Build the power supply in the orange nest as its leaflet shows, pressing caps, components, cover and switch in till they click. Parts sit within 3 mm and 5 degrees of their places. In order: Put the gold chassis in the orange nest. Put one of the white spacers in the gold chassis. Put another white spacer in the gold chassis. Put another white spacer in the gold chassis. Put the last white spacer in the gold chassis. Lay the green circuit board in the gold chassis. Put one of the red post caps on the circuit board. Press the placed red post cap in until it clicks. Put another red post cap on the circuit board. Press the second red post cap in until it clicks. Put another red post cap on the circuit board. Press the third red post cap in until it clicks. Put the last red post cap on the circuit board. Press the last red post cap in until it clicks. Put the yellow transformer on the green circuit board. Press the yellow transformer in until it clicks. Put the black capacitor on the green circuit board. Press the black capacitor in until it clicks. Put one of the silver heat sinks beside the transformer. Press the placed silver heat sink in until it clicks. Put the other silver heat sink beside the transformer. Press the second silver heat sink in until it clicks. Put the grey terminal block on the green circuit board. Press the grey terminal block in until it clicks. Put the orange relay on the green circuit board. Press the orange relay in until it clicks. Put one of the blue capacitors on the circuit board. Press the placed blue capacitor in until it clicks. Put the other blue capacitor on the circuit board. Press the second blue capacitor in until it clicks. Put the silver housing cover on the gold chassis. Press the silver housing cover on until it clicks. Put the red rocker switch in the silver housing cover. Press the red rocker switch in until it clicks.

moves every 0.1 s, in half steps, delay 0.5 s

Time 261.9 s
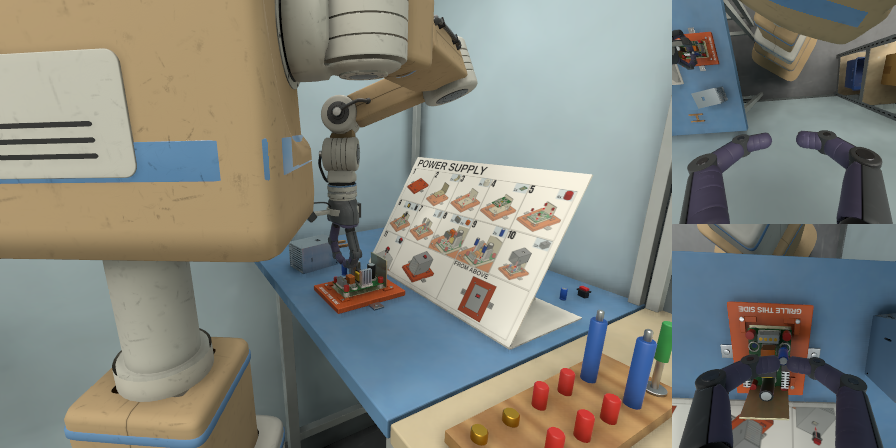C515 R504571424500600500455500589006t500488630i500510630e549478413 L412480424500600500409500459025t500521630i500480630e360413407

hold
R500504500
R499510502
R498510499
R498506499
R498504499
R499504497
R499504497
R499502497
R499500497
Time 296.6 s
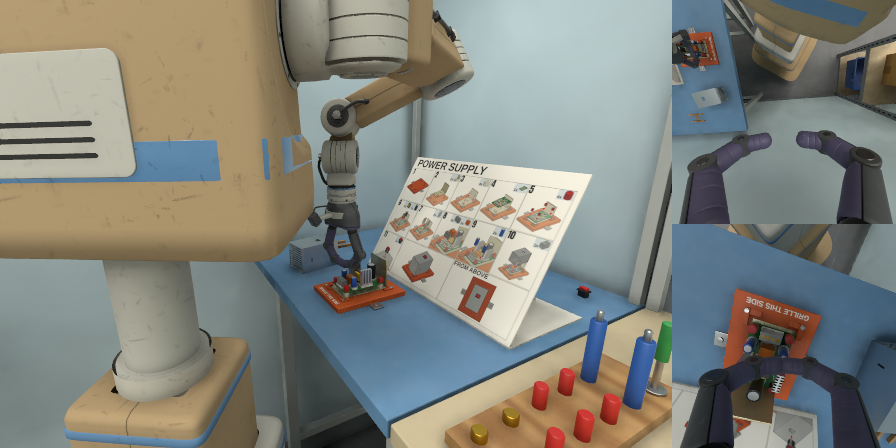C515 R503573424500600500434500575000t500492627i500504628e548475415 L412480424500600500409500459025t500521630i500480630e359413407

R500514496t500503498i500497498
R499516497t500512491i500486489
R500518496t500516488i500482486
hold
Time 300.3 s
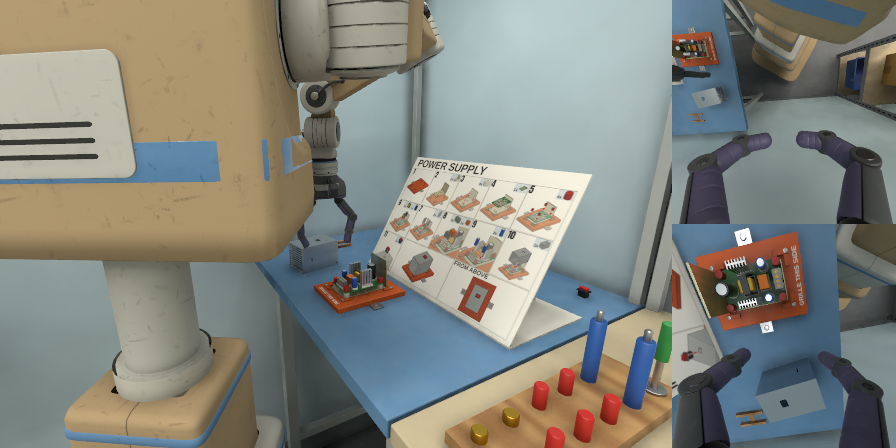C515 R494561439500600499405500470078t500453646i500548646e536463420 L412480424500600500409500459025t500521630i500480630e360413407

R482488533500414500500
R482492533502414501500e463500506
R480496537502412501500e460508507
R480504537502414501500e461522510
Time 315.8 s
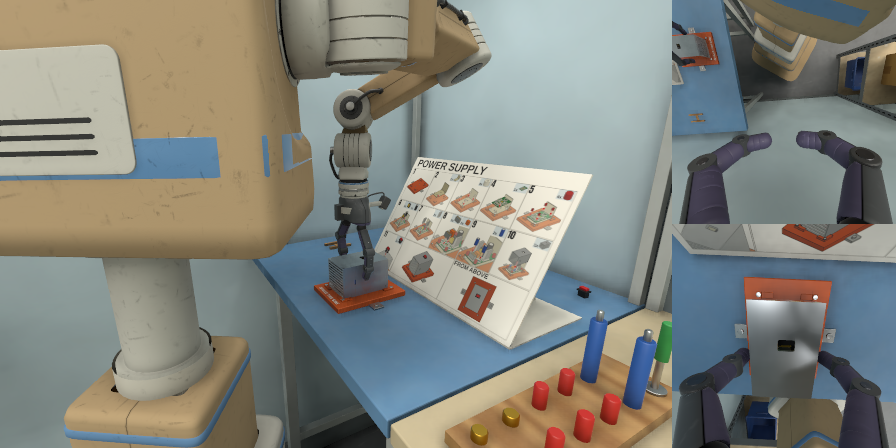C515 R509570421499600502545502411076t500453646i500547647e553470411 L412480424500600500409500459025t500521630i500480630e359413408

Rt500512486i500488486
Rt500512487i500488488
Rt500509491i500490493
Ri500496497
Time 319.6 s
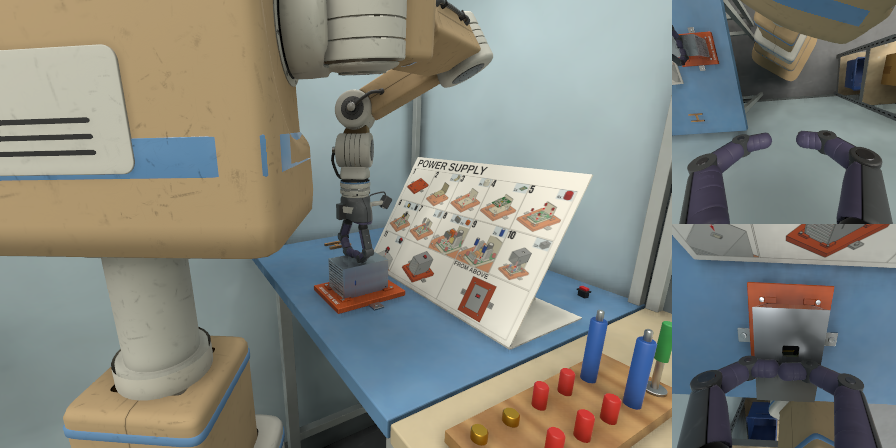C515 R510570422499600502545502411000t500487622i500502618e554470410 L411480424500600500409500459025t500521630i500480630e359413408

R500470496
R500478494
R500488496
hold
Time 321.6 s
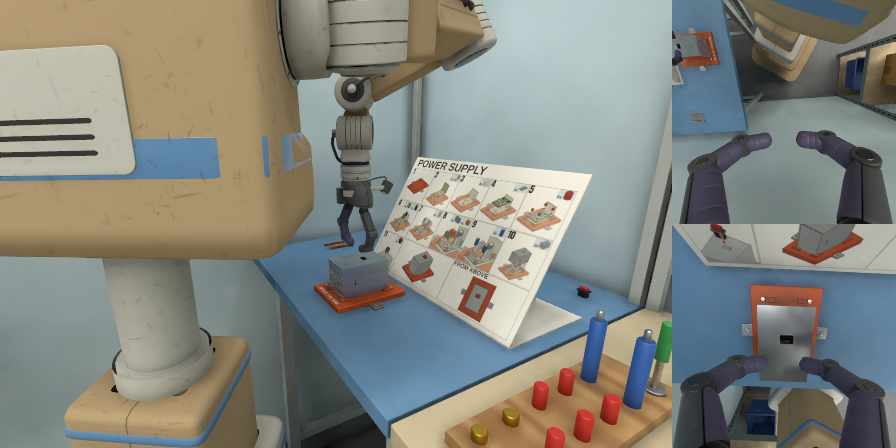C515 R511561421500600500543500410032t500475630i500524630e555463409 L412480424500600500409500459025t500521630i500480630e359413408

R501486492498508499500
hold
R499498497500500500500
hold
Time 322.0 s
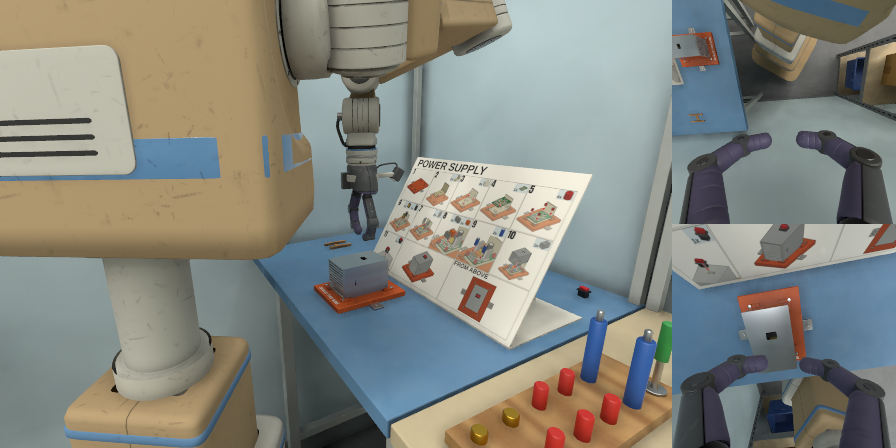C515 R514552416500600500521500402032t500475630i500524630e559458404 L412480424500600500409500459025t500521630i500480630e359413408

hold
B506498500
B516496500
B525494499
B529493499
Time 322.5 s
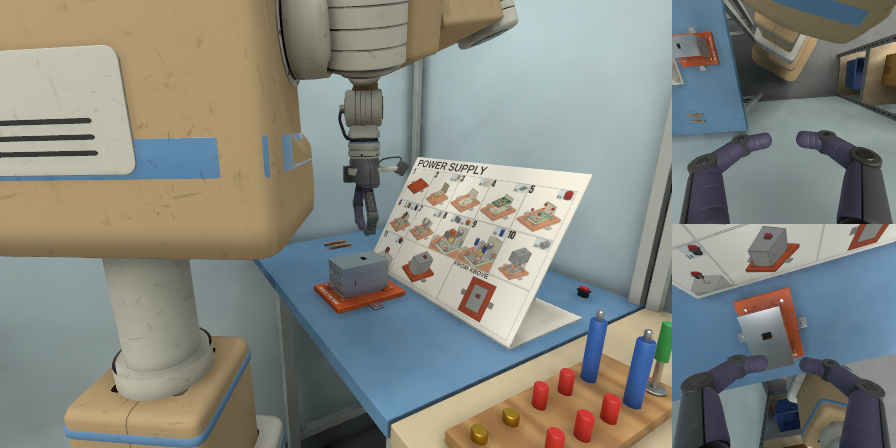C515 R515551416500600499517499401032t500475630i500524630e560457403 L412480424500600500409500459025t500521630i500480630e359413408

B528494500
B521495500
B511497500
hold
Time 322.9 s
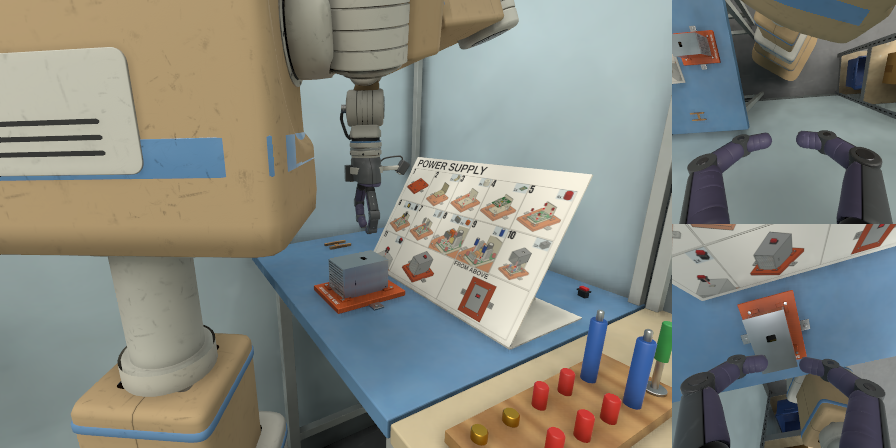C515 R516551421500600499517499401032t500475630i500524630e562457409 L414480429500600500409500459025t500521630i500480630e362413414

hold
hold
hold
hold
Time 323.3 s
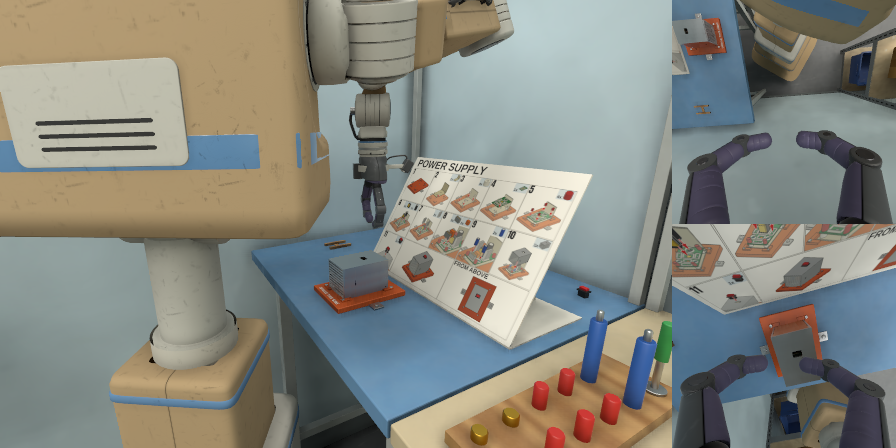C515 R520551430500600499517499401032t500475630i500524630e565457417 L417480439500600499409499459025t500521630i500480630e364413422

hold
hold
hold
hold
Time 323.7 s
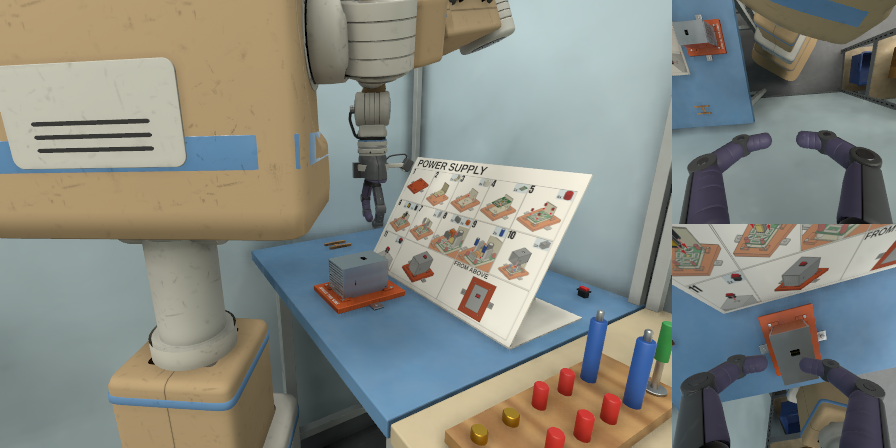C515 R520551429500600499517499401032t500475630i500524630e565457417 L417480438500600500409500459025t500521630i500480630e365413422

hold
R498478499500508500500
R500454500500518500500
R504424506500532500500
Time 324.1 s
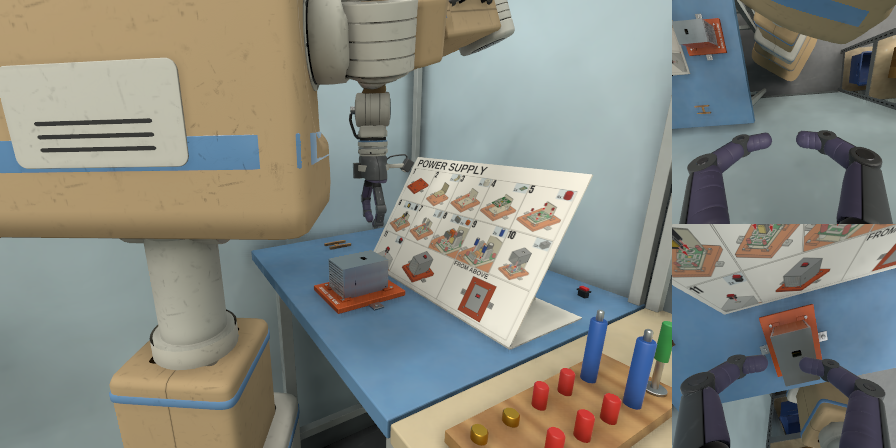C515 R520551430500600499517499401032t500475630i500524630e565457417 L417480438500600500409500459025t500521630i500480630e365413422

R511400515500546500500e502426460
R520388530500558500500e499416452
R530394543500564500500e493428456
R541404556498570499500e488444467
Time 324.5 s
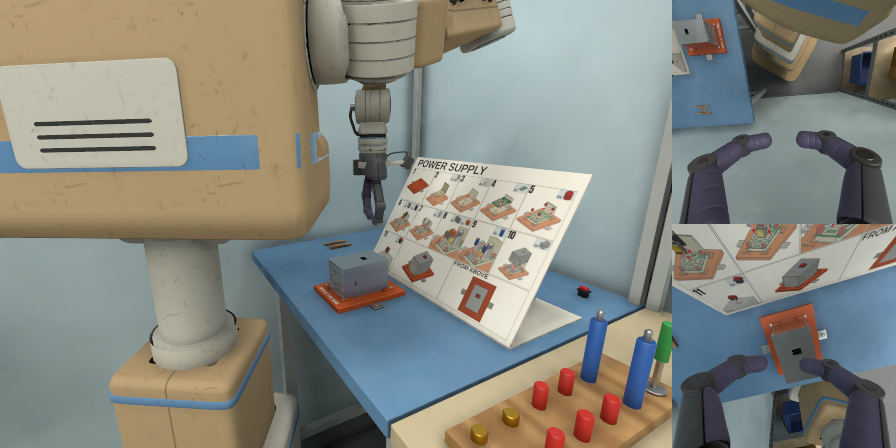C515 R520547430500600499511499401032t500475630i500524630e565454416 L417480438500600500409500459025t500521630i500480630e365413422

R552420563498572499500e483454480
R566434571501578498500e478464491
R575452570501578498500e475474503
R587468567501582498500e479490515
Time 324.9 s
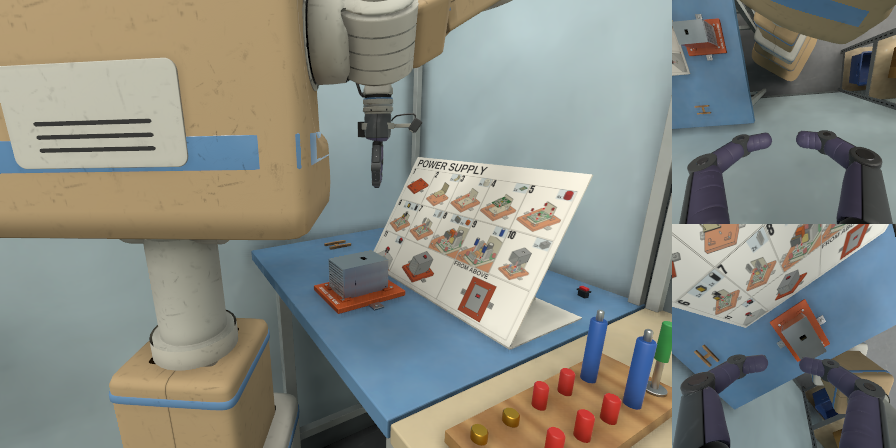C515 R524525436499600500471500404032t500475630i500524630e566439406 L417480438500600500409500459025t500521630i500480630e365413422

R597482563501584498500e485504526
R605502549502584496500
R609516535502584496500
R609528515500582496500
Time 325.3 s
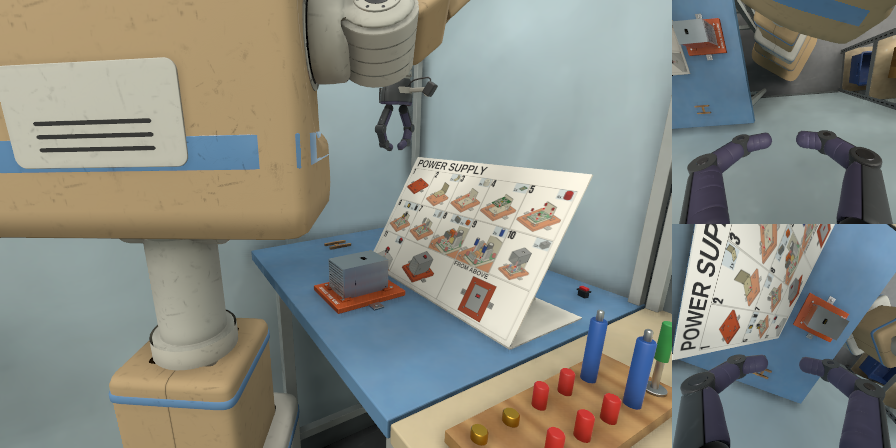C515 R536513449499600500431499428032t500475630i500524630e564432402 L417480438500600500409500459025t500521630i500480630e365413422

R607538497499580497500
R606546480499580497500
R596550467502576496500
R593554454502574496500
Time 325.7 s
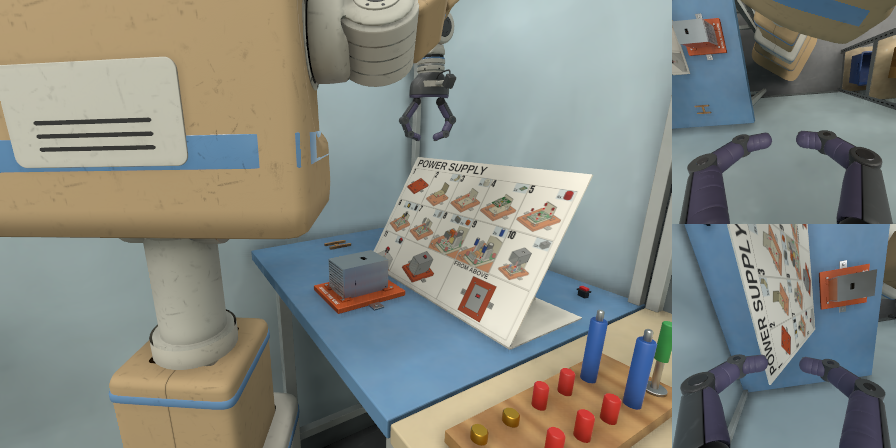C515 R557510461498600500402498482032t500475630i500524630e561432406 L417480438500600500409500459025t500521630i500480630e365413422

R588556446499572497500
R580558438499568497500
R574558433501562498500
R570562425501556498500
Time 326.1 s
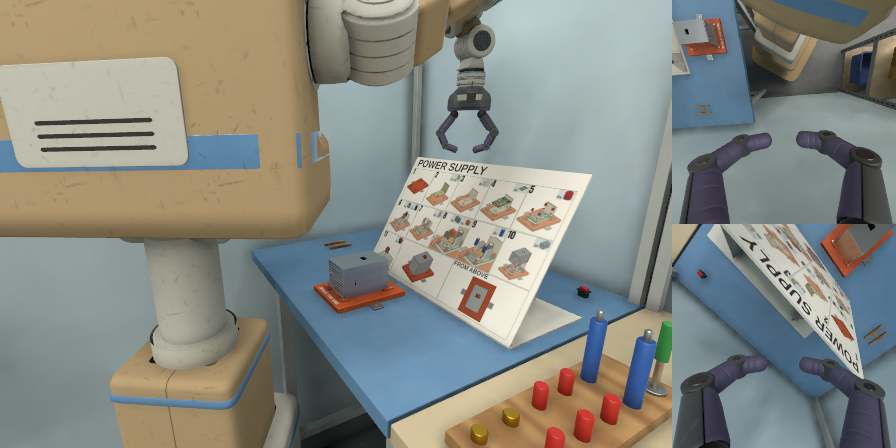C515 R582520459499600500411499545032t500475630i500524630e568443407 L417480438500600500409500459025t500521630i500480630e364413422

R564560425501546498500
R560562425501528498500
R557566422e524550458
R552568422e520558463
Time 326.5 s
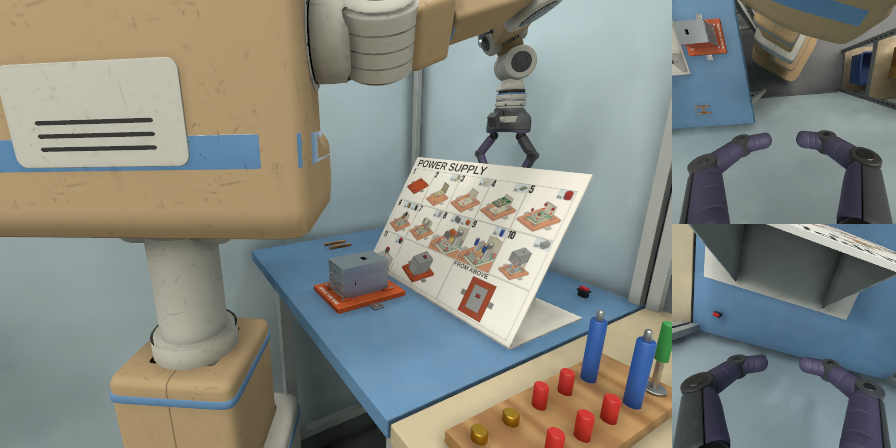C515 R600533446499600500444499583032t500475630i500524630e577453398 L417480438500600500409500459025t500521630i500480630e364413422

R548574422e515554465
R541576428e508548475 Le506502500
R534578439e505544483
R523572455e503540497
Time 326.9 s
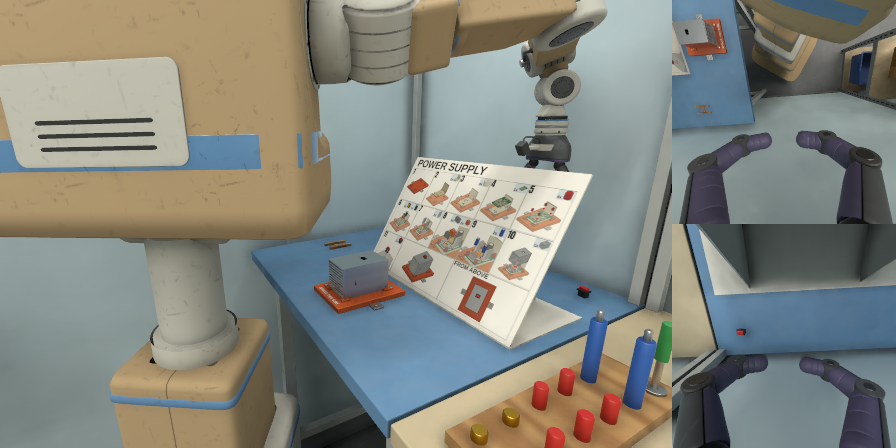C515 R613547430500600501464499593032t500475630i500524630e584462388 L417480438500600500409500459025t500521630i500480630e364413422

R512562470
R504548486
R498532495500500500500
R496514498
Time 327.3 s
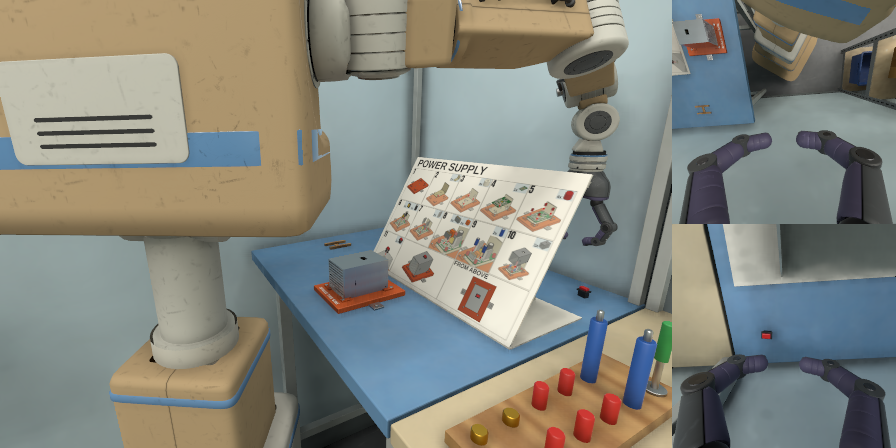C515 R623564416500600500464500593032t500475630i500524630e586473381 L417480438500600500409500459025t500521630i500480630e364413422

hold
hold
hold
hold
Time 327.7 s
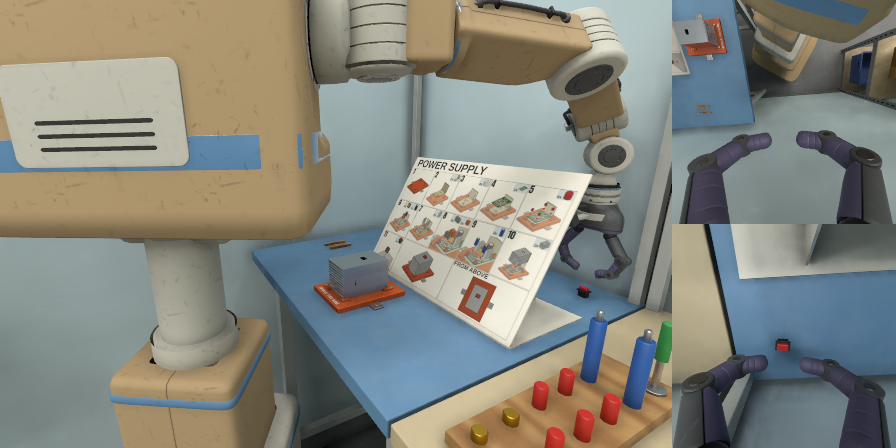C515 R625576412500600500464500593032t500475630i500524630e586478383 L417480438500600500409500459025t500521630i500480630e364413422

hold
R496494498
hold
hold
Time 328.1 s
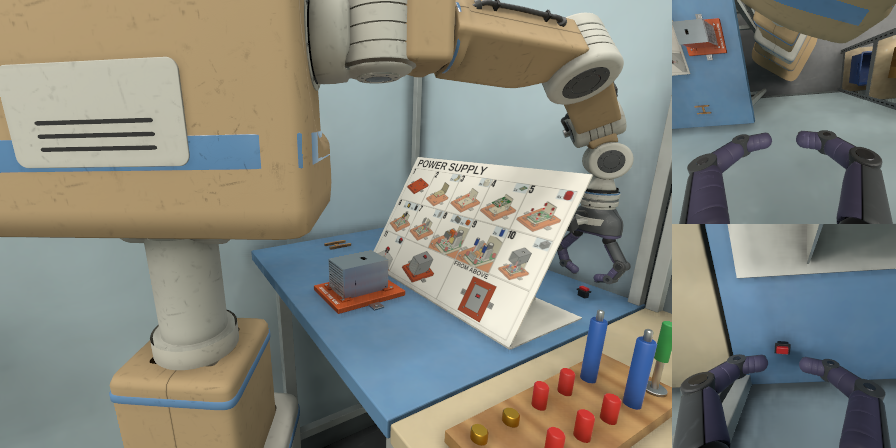C515 R625576412500600500464500593032t500475630i500524630e586479383 L417480438500600500409500459025t500521630i500480630e364413422

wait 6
R496502498500504500500
R495510496500508500500
R495520496
R497528497
R498526499501502498500
R496522498t500507500i500495500
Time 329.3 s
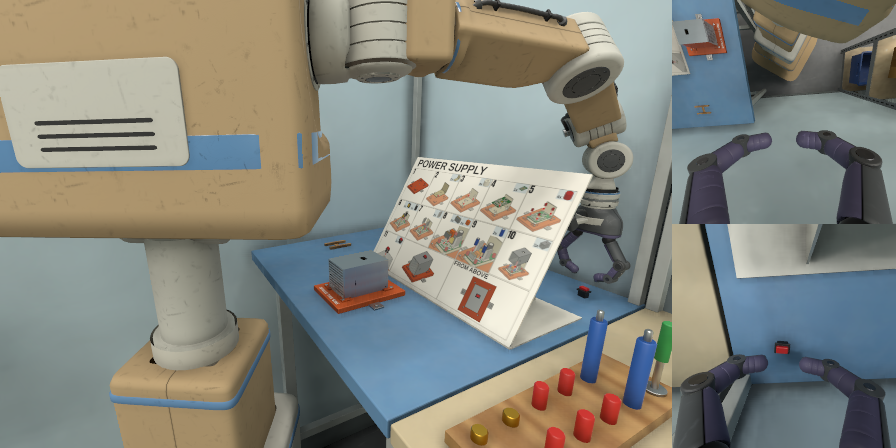C515 R625576412500600500464500593032t500475630i500524630e586479383 L417480438500600500409500459025t500521630i500480630e364413422

R497514497
R497508497
R496502498i500495500
Rt500501500i500495500
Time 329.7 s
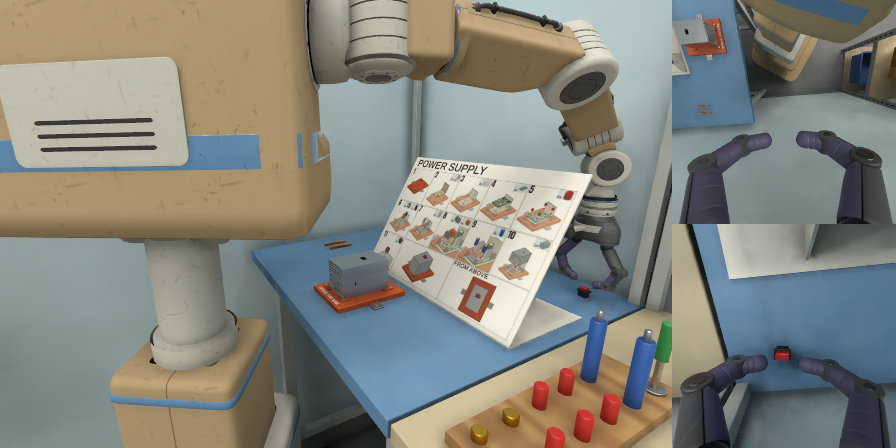C515 R625582412500600500467500594032t500475630i500524630e585482385 L417480438500600500409500459025t500521630i500480630e364413422

Rt500502500
Rt500499499i500499499
Rt500501498i500497498
Rt500503497i500494496
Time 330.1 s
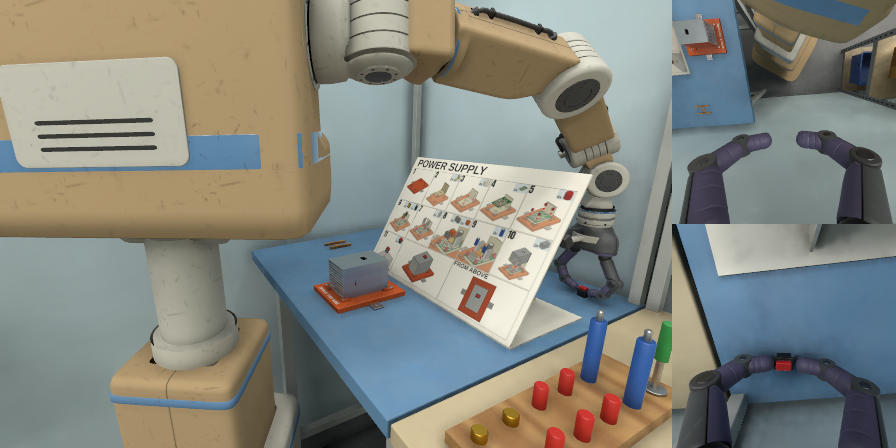C515 R625585412500600500468500595021t500482630i500519630e584484386 L417480438500600500409500459025t500521630i500480630e364413422

R499498497
Rt500505498i500493497
R496498498i500493498
hold
hold
